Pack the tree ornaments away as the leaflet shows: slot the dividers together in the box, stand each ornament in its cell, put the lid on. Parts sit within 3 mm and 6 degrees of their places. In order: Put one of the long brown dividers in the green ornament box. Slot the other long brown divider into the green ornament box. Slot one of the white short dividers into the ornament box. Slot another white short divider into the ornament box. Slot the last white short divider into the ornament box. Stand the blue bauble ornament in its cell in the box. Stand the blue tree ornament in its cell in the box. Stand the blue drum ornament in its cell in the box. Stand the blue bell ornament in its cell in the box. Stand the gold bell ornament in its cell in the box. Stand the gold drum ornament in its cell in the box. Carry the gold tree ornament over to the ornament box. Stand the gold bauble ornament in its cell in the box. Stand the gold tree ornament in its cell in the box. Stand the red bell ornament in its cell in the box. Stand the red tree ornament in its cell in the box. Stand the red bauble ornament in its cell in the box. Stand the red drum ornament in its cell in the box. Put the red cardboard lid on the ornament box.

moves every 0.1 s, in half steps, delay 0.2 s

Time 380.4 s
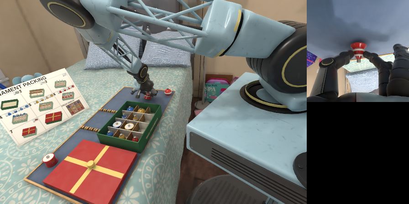C533 R476629481507583555411481541023t500477675i530605671m500524678r470604672e457493360

hold
R500500500i500498501
hold
hold
hold
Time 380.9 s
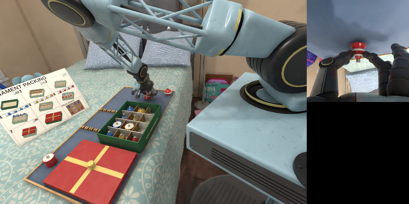C533 R476629481507584555411481541023t500476675i530601673m500523678r470601674e457492360

Rt500503499m500494498
Rt500501500m500498500
Rt500499500m500501500
hold
Rt500499500m500501500
Rt500498500
Rt500496500m500503500
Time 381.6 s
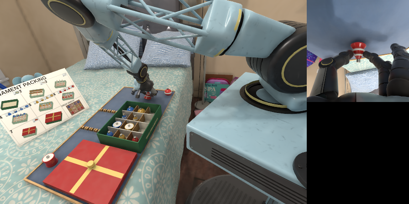C533 R476629481507584555411481541026t500475676i530600674m500525678r470601674e457492360

Rt500492500i500508495m500507500r500508496
Rt500490500i500516490m500509500r500515491
Ri500516490r500516489
Rt500495500i500513490r500513490
Ri500509492r500510492
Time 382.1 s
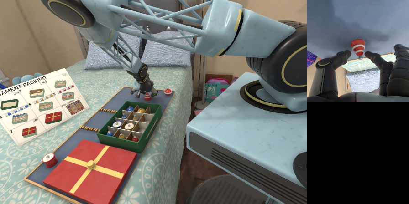C533 R476629481507584555411481541042t500467676i530611667m500532678r470611668e457492360

R500498500i500507494
R502490502r500504497
R503482504r500502498
R504474502
R502472500498498500500
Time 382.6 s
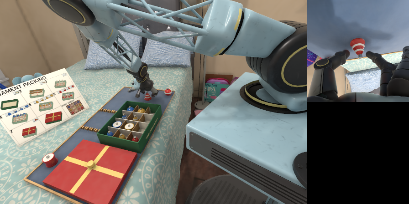C533 R476628481507583555411481541047t500464676i530624657m500535678r470624657e458491360

R500474502492492501500
R502482502486484502500r500503497e519470525
R503484504482480502500r500503497
R503484504477476503500r500503497
R503482506475476503500i500501500r500503497
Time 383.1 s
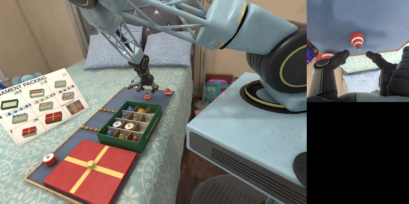C533 R477622481502587549408483535047t500464676i530624657m500535678r470619662e462483364

R503482506476476501500r500503497
R500480504476474501500r500503497
R501480504474474499500
R503480506474476499500
R501484506474476497500
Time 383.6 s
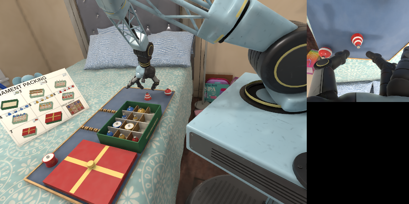C533 R477617482492596528402487516047t500464676i530625657m500535678r470616664e469475376

R501484506476476497500r500506495
R501484504476476495500
R500486504480480496500
R500490504484486496500r500505496
R500494502r500505496
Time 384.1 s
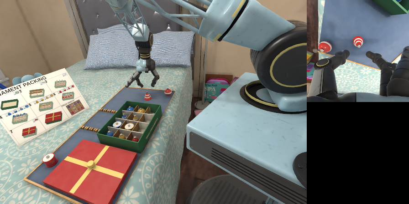C533 R477612483492600505400493495047t500464676i530625657m500535678r470618663e473475386

Rr500505496
Rr500504496
hold
R500502500500498500500t500501500m500497500r500502498
R498502500500490500500t500505500m500494500
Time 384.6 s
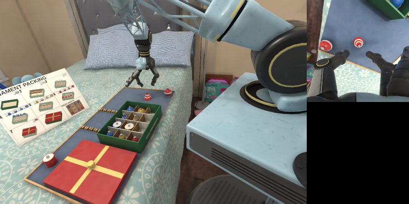C533 R477611483493600500401493491047t500464676i530625657m500535678r470622659e474476389

R496504500500482500500t500508500m500491500
R496508498500474500500t500510500m500494500
R495512495500466500500t500505500m500494500
R494512497500464500500t500505500m500496500
R494510499500464500500t500502500i500499501m500495499
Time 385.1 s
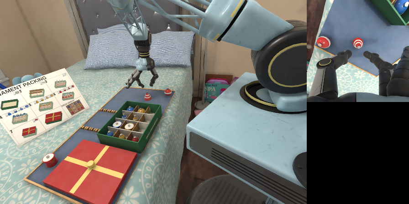C533 R476613482494600499403493475031t500472676i530625657m500527678r470622660e474476390

R494512499500464502500t500505499i500494505m500492498r500499501
R496512498500466502500t500499500i500499500m500499500r500503497
R496510498500472500500t500501500i500501499r500504496
R498508500500480500500m500503501
R500504500500488500500r500505496
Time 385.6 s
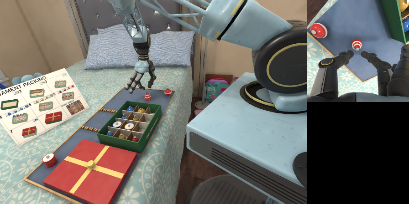C533 R475616482494600496417493445021t500475675i530622659m500520678r470621660e476476393

hold
Rr500503497
hold
R500504500
R500518498
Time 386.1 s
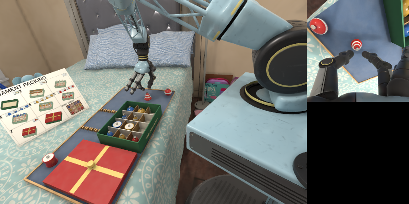C533 R475617482494600496421493439023t500476675i530624657m500522678r470625657e476476394

R500532498
R500536498
R500530498
R500518498
R500506500
